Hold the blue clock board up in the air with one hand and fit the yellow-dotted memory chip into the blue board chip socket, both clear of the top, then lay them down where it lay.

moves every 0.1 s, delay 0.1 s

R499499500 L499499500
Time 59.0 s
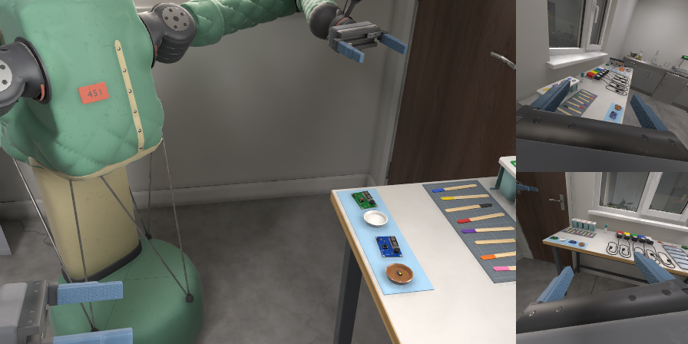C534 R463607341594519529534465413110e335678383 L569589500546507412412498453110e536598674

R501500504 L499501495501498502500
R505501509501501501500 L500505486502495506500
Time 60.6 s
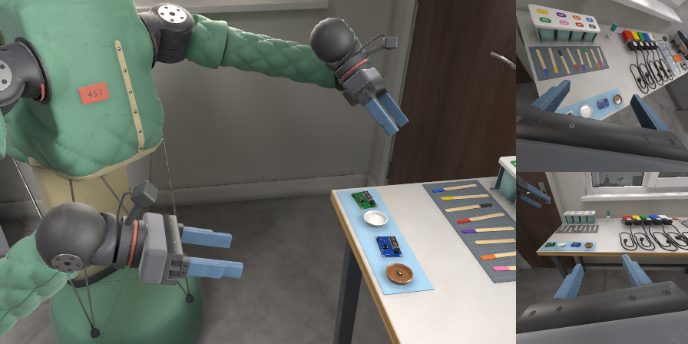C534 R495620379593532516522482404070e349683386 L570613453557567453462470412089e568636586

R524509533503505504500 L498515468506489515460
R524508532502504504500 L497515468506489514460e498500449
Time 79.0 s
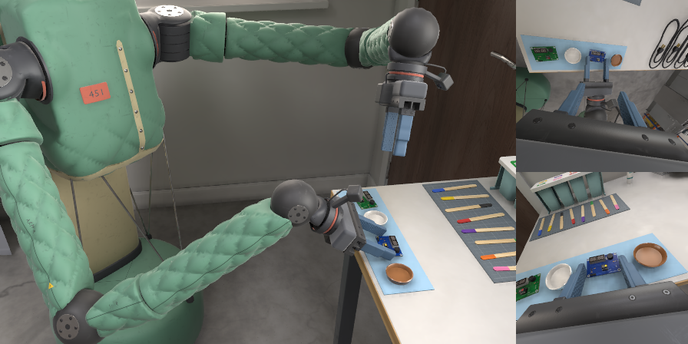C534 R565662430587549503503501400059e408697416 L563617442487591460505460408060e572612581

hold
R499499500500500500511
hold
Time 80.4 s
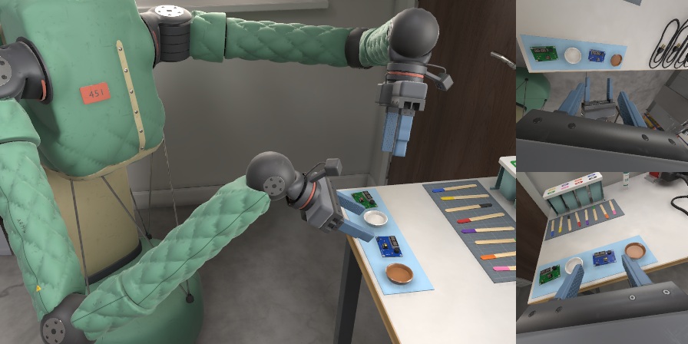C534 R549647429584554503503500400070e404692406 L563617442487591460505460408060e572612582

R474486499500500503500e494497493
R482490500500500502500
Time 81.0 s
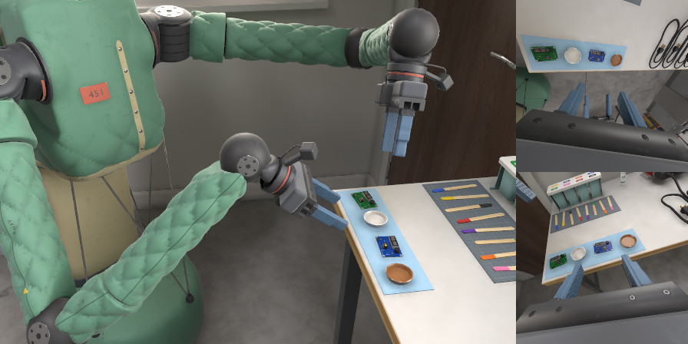C534 R540642429582558502503500400070e402691404 L563617442487591460505460408060e572612582

hold
hold
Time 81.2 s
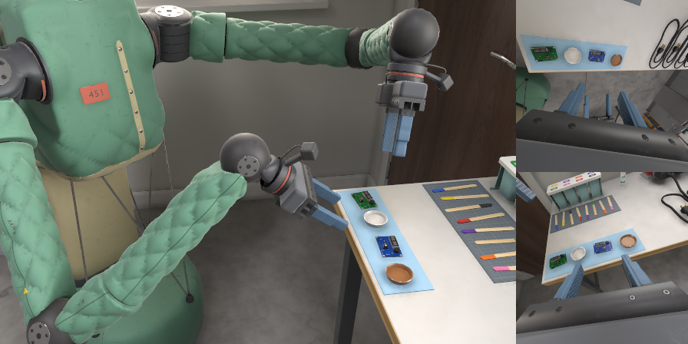C534 R540642429582558502503500400070e402691404 L563617442487591460505460408060e572612582

hold
hold
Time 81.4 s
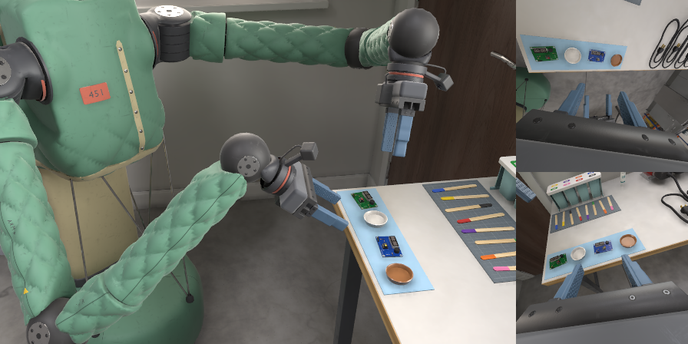C534 R540642429582558502503500400070e402691404 L563617442487591460505460408060e572612582

hold
hold
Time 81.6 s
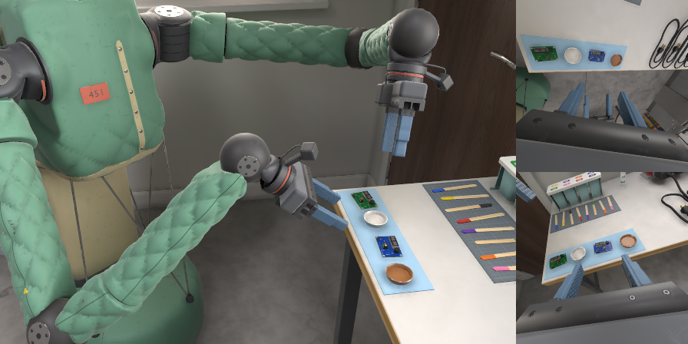C534 R540642429582558502503500400070e402691404 L563617442487591460505460408060e572612582

done
